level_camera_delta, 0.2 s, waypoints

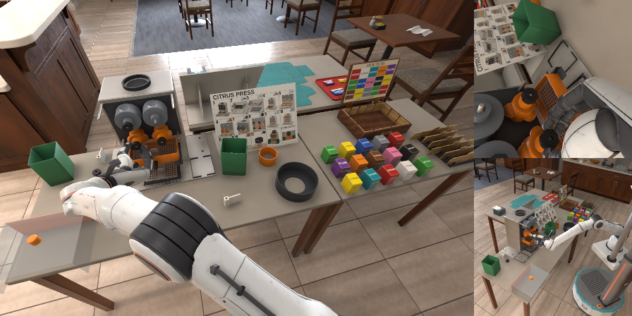R -374 598 596, -25 -3 97, 59 79 18, 24, tips 14 43 176, 34 88 177, 9 90 178, -15 61 80, -31 60 72. Base. Camera 827, 0 74 67, 100 0 0

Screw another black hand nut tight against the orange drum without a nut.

R500501500489498533484t512529490i498488496m499485494r500500500l501500500 B500500500
